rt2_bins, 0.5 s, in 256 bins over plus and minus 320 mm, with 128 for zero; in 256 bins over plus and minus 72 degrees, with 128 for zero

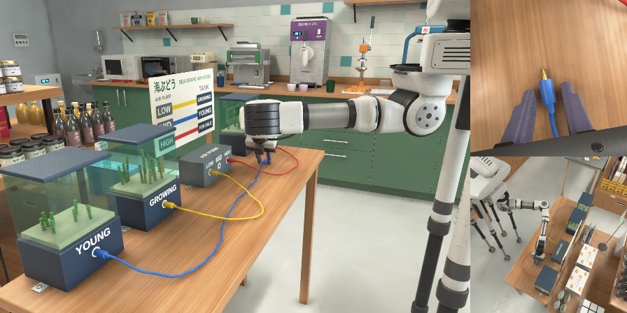R 714 -267 15, 4 -47 -88, -100 -8 0, 29. Base. Camera 287 915 459, 40 -86 -32, -91 -42 -1

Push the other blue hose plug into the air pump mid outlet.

0 128 128 132 128 128 130 255 128 128 128
